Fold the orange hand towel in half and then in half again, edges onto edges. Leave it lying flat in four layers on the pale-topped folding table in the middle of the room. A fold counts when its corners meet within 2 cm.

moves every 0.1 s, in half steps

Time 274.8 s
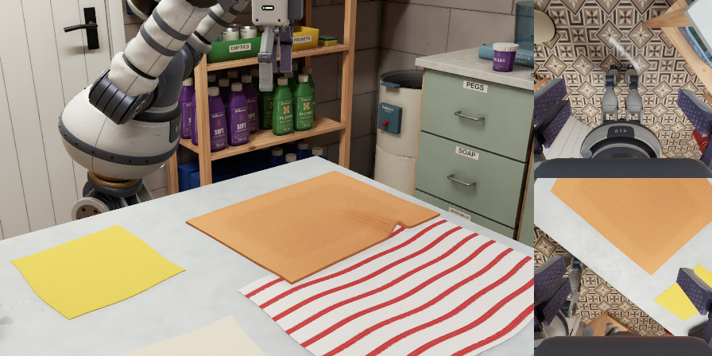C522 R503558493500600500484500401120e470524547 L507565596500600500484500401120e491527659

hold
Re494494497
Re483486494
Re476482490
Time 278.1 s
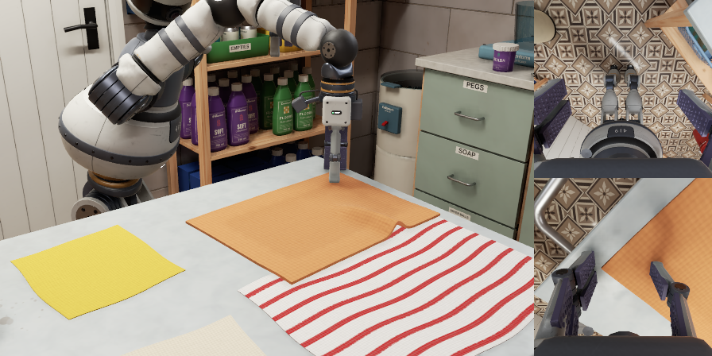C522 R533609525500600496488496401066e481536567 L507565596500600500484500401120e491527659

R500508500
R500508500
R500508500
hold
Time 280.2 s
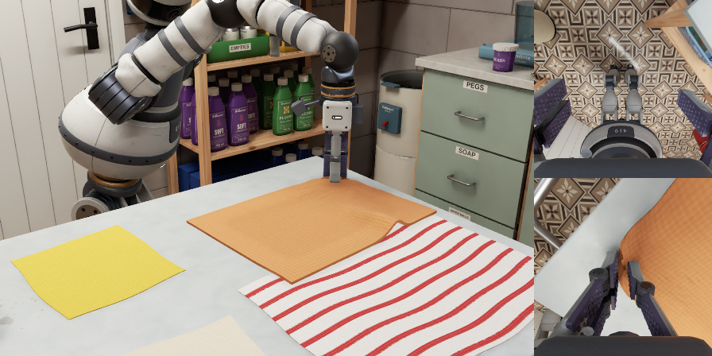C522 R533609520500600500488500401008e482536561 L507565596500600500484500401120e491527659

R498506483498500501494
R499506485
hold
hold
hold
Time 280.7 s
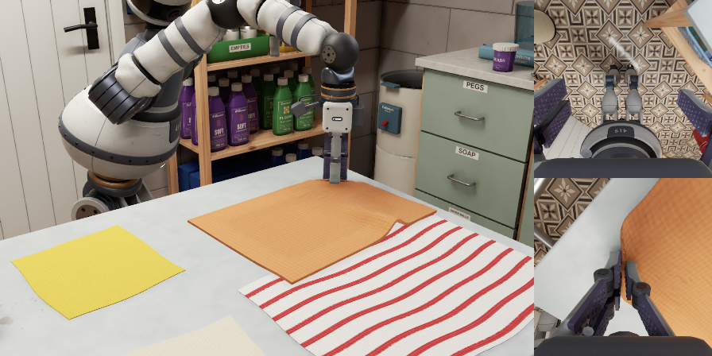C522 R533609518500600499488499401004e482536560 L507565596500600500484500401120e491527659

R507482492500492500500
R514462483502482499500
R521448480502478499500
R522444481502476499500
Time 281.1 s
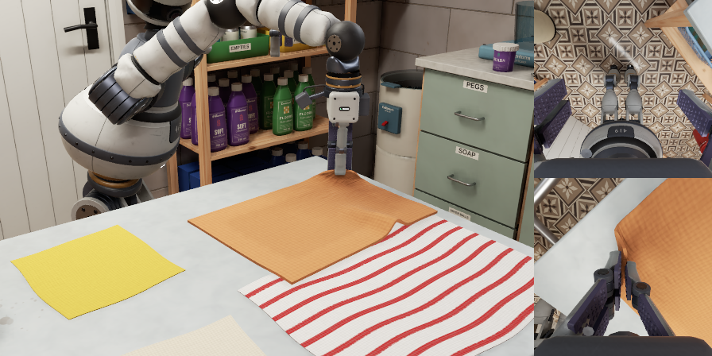C522 R535602515500600500499500400004e482536555 L507565596500600500484500401120e491527659

R521448484500478500500
R517456486500480500500
R510474492
R503492496
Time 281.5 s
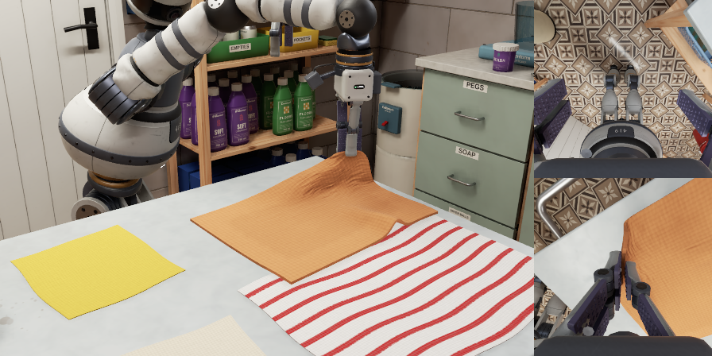C522 R539593512500600500512500401004e482536549 L507565596500600500484500401120e491527659

hold
hold
hold
R501500502500498500500
hold
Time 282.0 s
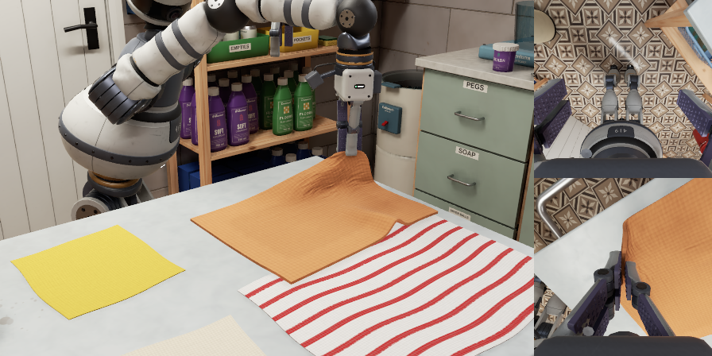C522 R539593512500600500512500401004e482536549 L507565596500600500484500401120e491527659

R506494494500490500500
R515484482500476500500
R523474471497462495500
R527470467493454488500
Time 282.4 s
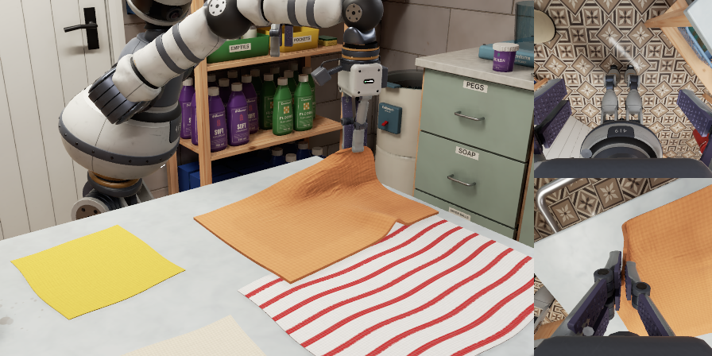C522 R542590509501600499529499404004e483539543 L507565596500600500484500401120e491527659

R528468468491450484500
R527468467488448482500
R529480466485448481500
R531494465482448485500
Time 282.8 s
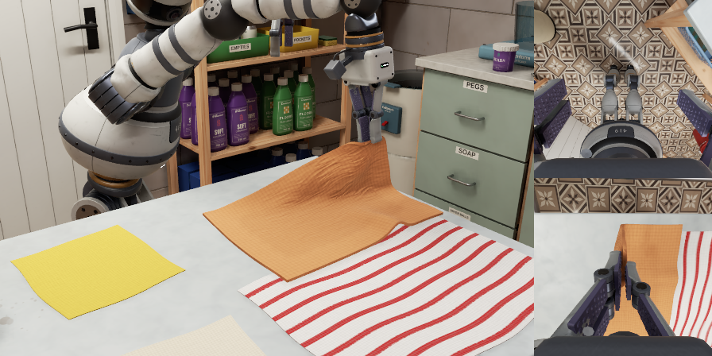C522 R547584501515599494562486422004e481538539 L507565596500600500484500401120e491527659

R531514465483450489500
R533532464482450492500
R531546465483452494500
R528552468484454495500
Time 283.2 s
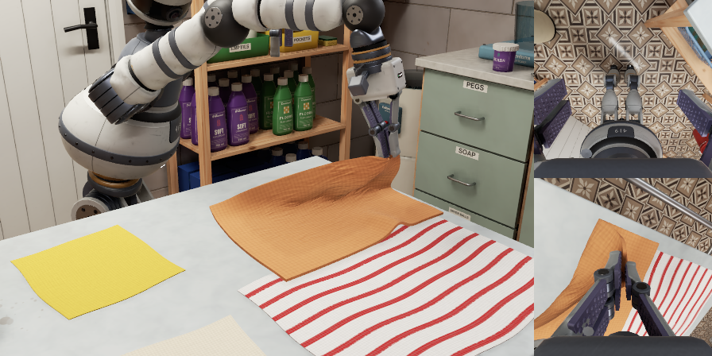C522 R554589494524596489584473453004e482541535 L507565596500600500484500401120e491527659

R527556469482456496500e514524492
R527556469482458496500
R522548474483464498500
R519538480486472496500
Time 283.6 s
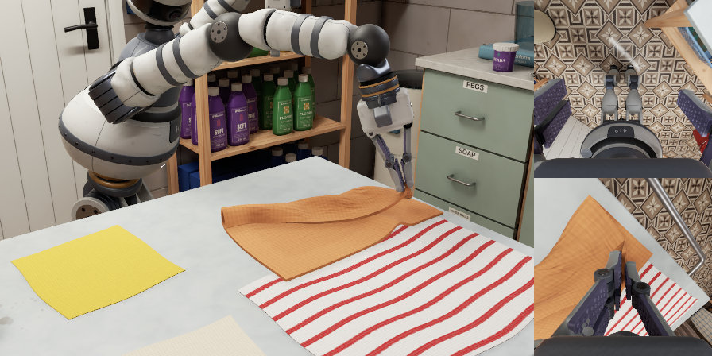C522 R559601487529594485594468484003e485547532 L507565596500600500484500401120e491527659

R512522489492484498500
R504510495
hold
R500504500499500498500
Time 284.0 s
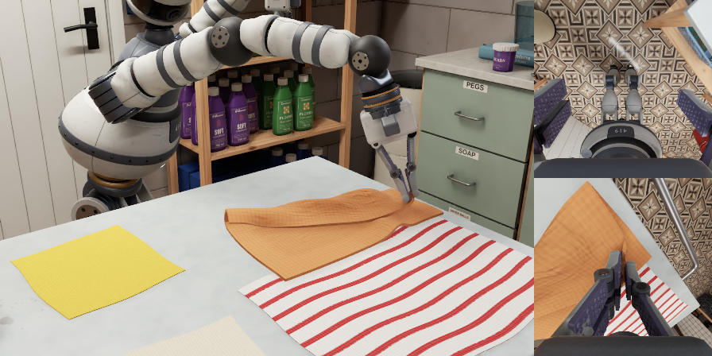C522 R560603486531594484594467492003e485549531 L507565596500600500484500401120e491527659

hold
R501500502500500500500
hold
hold
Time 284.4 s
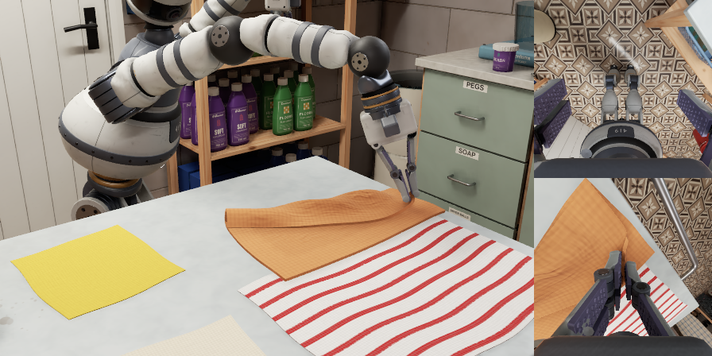C522 R561603486532593484594467493003e485548531 L507565596500600500484500401120e491527659

hold
hold
R511506503498500496500
R522510506498500492500
R524512507498500492500
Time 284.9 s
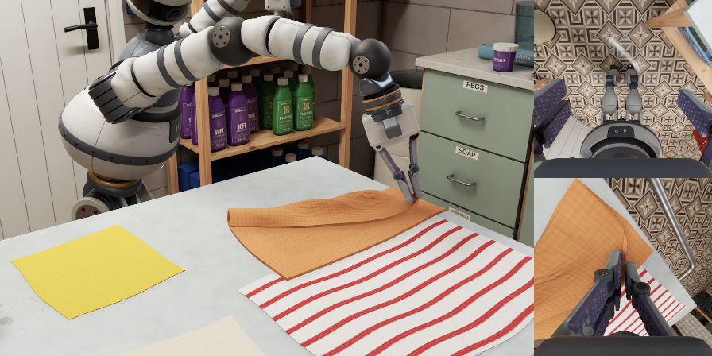C522 R563605487534592483593464493004e485549532 L507565596500600500484500401120e491527659

R522510506498500492524
R514506504
hold
hold
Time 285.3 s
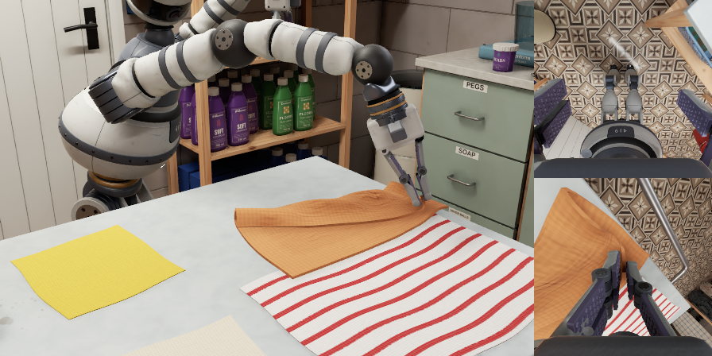C522 R566606487537591482592461493015e486550532 L507565596500600500484500401120e491527659

R500502500
hold
R500502500500500500539
R506498499498500496500
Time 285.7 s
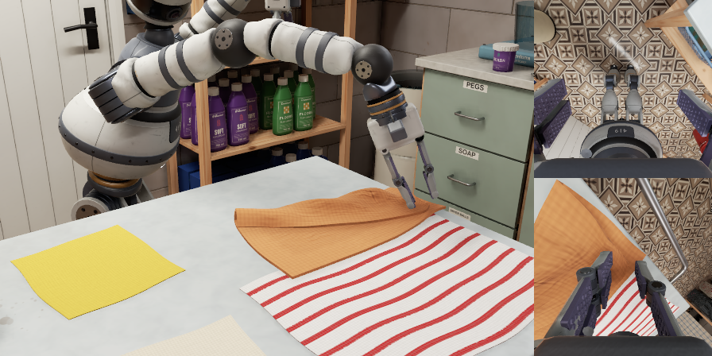C522 R566605488538591482592460493037e486550533 L507565596500600500484500401120e491527659

R512494498497500495500
R517484498495500491500
R520470498495500487500
R515454499496500489500
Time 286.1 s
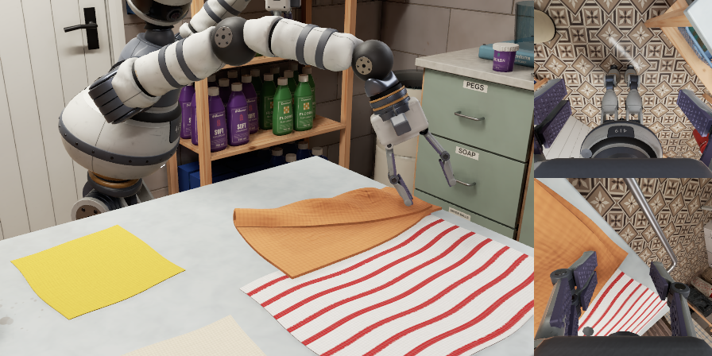C522 R569603487542588479589456494066e486548533 L507565596500600500484500401120e491527659

R507446501495500491500
R502464499
hold
hold
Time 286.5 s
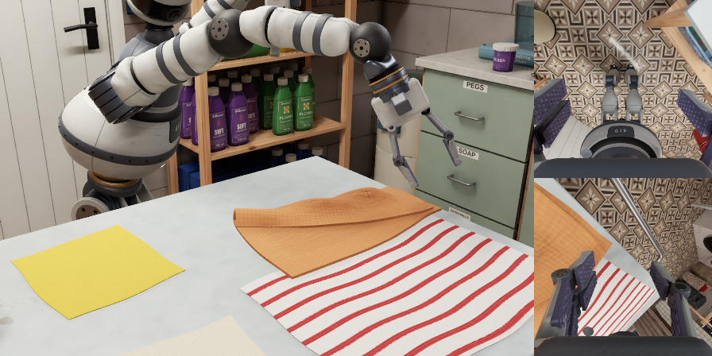C522 R570594487547585477587451496066e485546534 L507565596500600500484500401120e491527659

hold
R482488496510508501494
R458478491520518503500
R436476483529528507500
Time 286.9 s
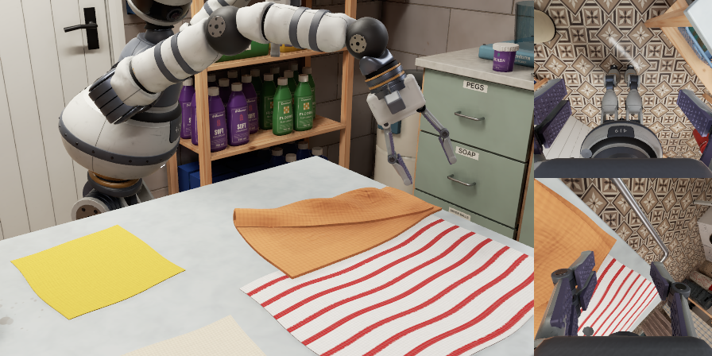C522 R567593487545587479587452489066e482543533 L507565596500600500484500401120e491527659

R419480478535534510500
R410490477539538513500
R407496476538542516500
R409500475537542518500
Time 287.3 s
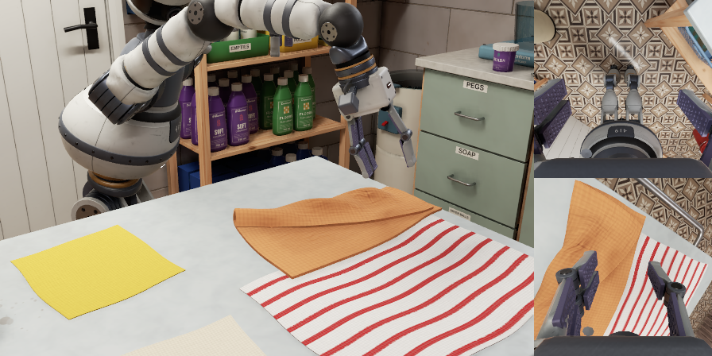C522 R550589482536593492582464456060e475536527 L507565596500600500484500401120e491527659

R409502475536542519500e481496469
R407502476535544522500
R407500476533544523500
R409500475531542527500
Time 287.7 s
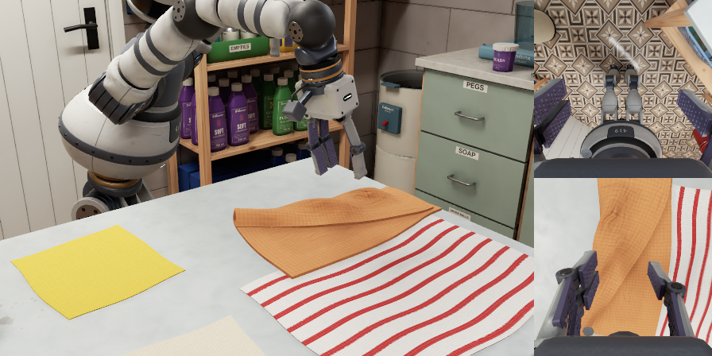C522 R528589477522597510563493423060e470535521 L507565596500600500484500401120e491527659

R409502475529542528500
R407504476528544530500
R407504476526544531500
R410514477525542532500
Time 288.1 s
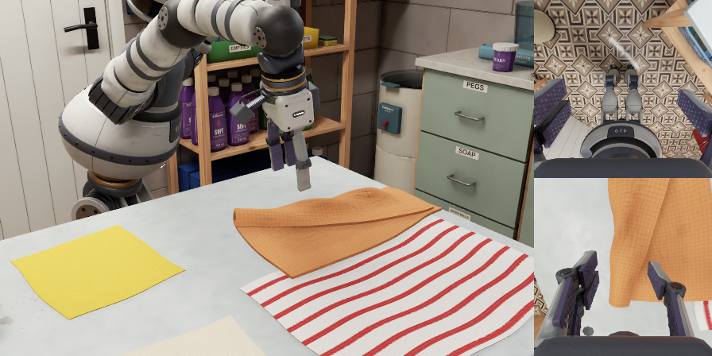C522 R509589472509596525535521408060e465538512 L507565596500600500484500401120e491527659

R414524477522540531500
R433530482516530525500
R458530489510518518500
R479520495506510511500
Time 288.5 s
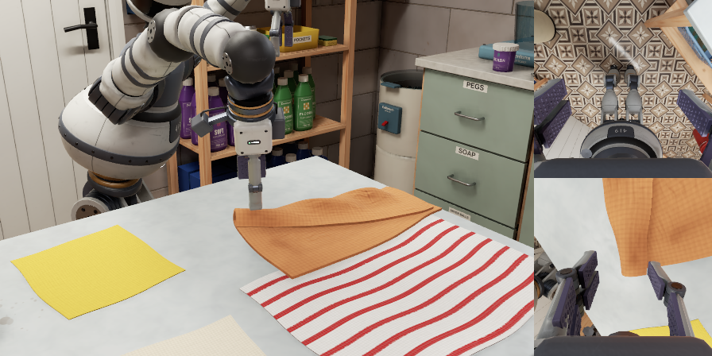C522 R494594468499593536508536407060e462542506 L507565596500600500484500401120e491527659

hold
R498500501
R498500501
hold
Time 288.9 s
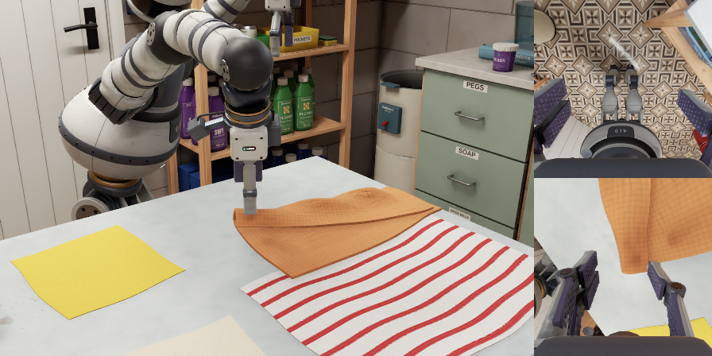C522 R493595468498593537506537407060e462543506 L507565596500600500484500401120e491527659

R502502499
R503516496500496500500
R504528495499492503500
R503532496499492503500
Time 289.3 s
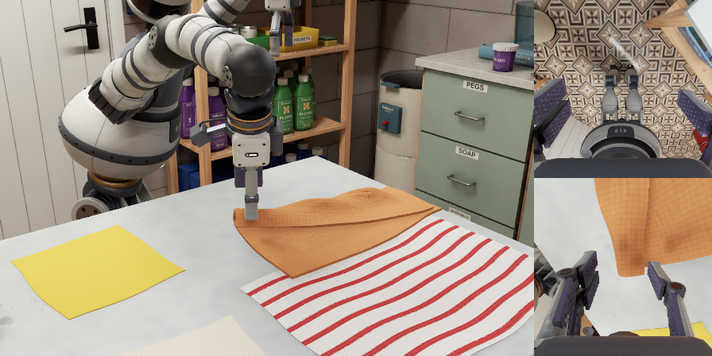C522 R494598467496593537509537408060e463545505 L507565596500600500484500401120e491527659

R503530496500494500500
R501526497
R500522500500498500485
R500516504504498500500
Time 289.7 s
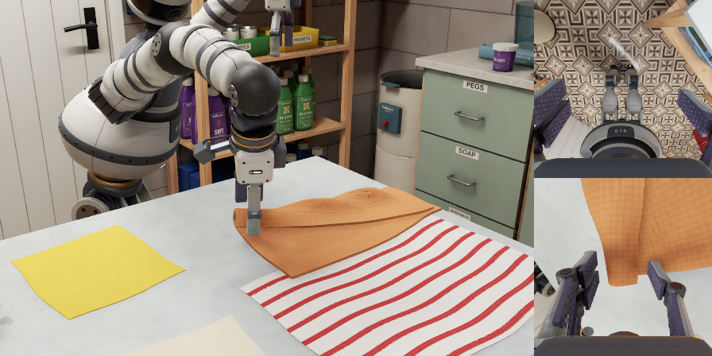C522 R494604467495593537511537408060e464547504 L507565596500600500484500401120e491527659

R500508509507500501475
R500502509495500498500e508476523
R499498507480500497500
R498496505483500498500
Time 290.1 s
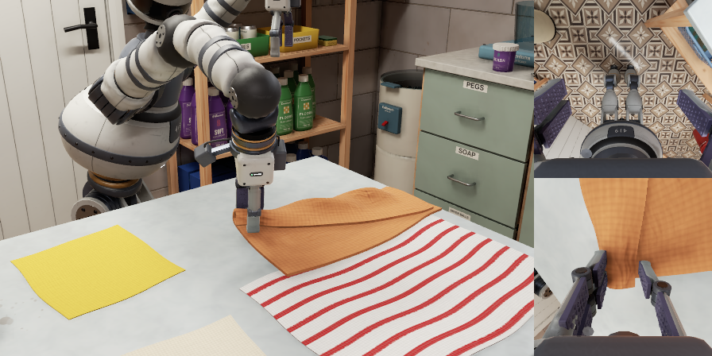C522 R494605469496594533512534407036e465543509 L507565596500600500484500401120e491527659

R499496503493500499497
R499500498498500501490
R500500500500500500504
R500498500500500500506
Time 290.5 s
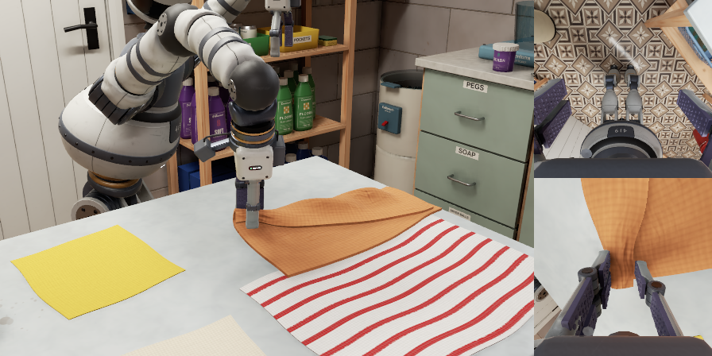C522 R494605469496595530512531406029e466540511 L507565596500600500484500401120e491527659

hold
hold
hold
hold
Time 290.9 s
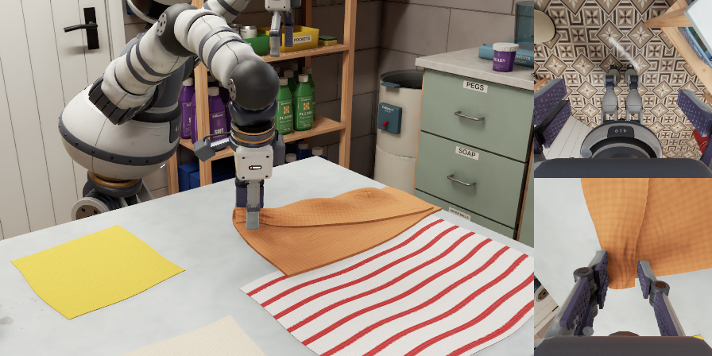C522 R494605469496595530512531406035e465540511 L507565596500600500484500401120e491527659

hold
R500498504487500498490
R498496508475500496490
R497492506472500495490
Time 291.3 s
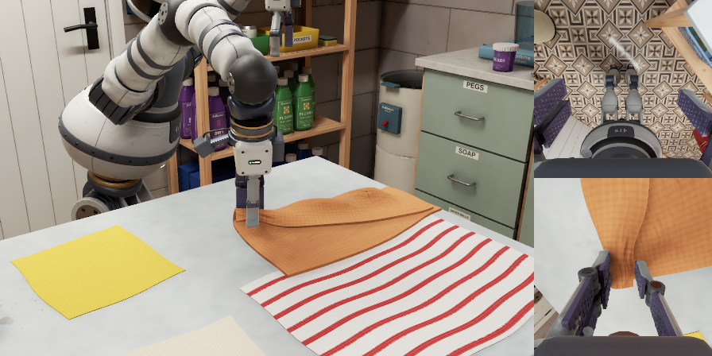C522 R494605469497597525512525404028e466535516 L507565596500600500484500401120e491527659

R498496501476500497490
R501500497486500499490
R499500498496500500490
R499500498500500500490
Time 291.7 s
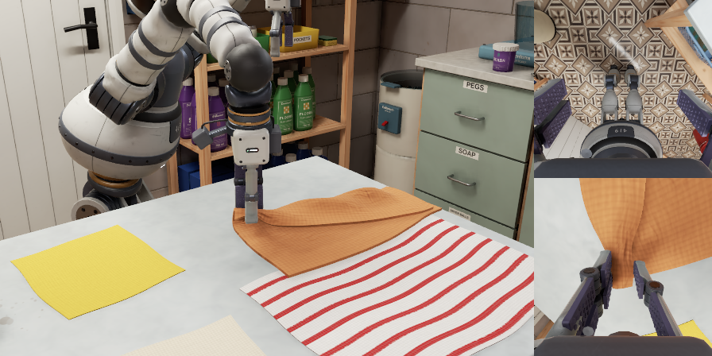C522 R494604470499599511513511401026e466530522 L507565596500600500484500401120e491527659

hold
hold
hold
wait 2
R506484494497494499500
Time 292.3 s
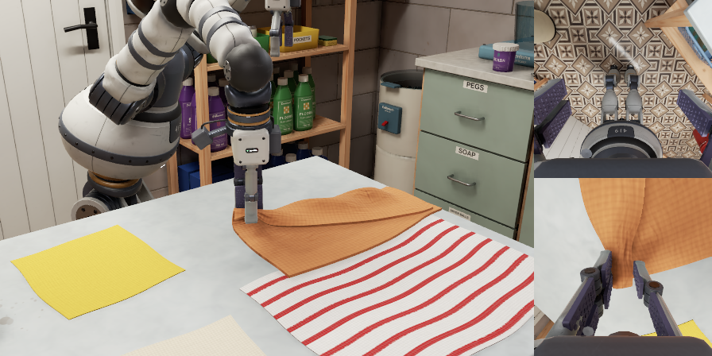C522 R494604470499599511513511401025e466530522 L507565596500600500484500401120e491527659

R511466487495486498500
R514456481492482498500
R516456475492480498500
R521462468494476497500
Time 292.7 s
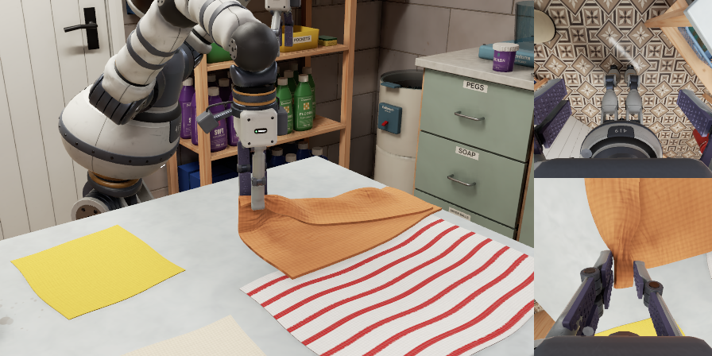C522 R496595466499600506525506403025e464530521 L507565596500600500484500401120e491527659

R525468459494470497500
R527474453491468496500
R526480452488470495500
R527486453484474491500
